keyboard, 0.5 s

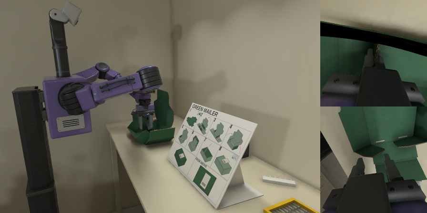R -94 359 1196, 0 100 0, 94 0 34, 49. L -91 446 1450, 18 98 6, 35 0 -94, 6. Base. Camera 476, -1 21 98, 100 4 0

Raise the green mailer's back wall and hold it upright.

R> a1 f11 w1 x5 L> x2
